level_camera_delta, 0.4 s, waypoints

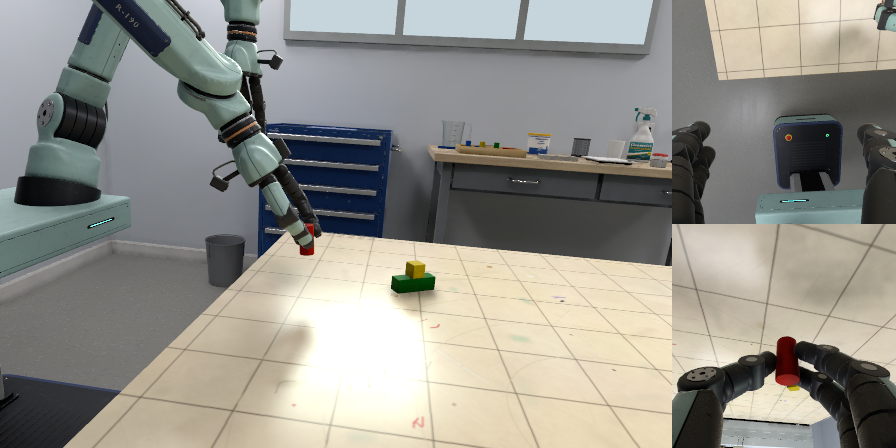R -41 196 726, 56 83 2, -2 0 100, 15, tips 0 -18 176, 15 20 178, -15 19 178. L -197 49 972, 0 100 0, -15 0 -99, 152, tips 0 92 177, 15 -91 178, -15 -91 178. Camera 1048, 1 24 97, 100 -6 0

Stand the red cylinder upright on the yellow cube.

R648484525500500505485t500509497i500492497m500494498 L500500500
